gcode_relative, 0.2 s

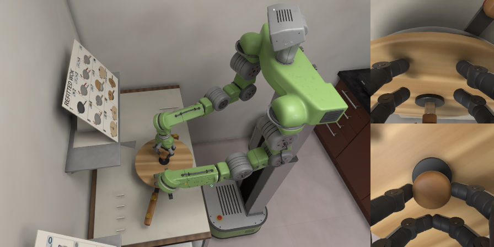R 496 -18 171, 0 1 -100, 82 -57 0, 33, tips 18 -24 146, 18 25 146, -18 5 140, -18 -5 140. L 505 110 135, 1 -52 -86, 100 3 0, 49, tips 18 33 146, 18 -32 147, -18 -33 147, -18 33 147. Base. Camera 539 723 1327, -12 -62 -78, -99 16 2

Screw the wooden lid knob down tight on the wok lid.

T1 G91 G1 X-1.2 Y0.3 Z-0.1 A-0.3 B0.3 C-4.0 S18.5
T1 M100 (index) 0.0 0.1 0.0
T2 G91 G1 X0.0 Y0.0 Z0.0 A0.0 B0.0 C0.0 S54.4
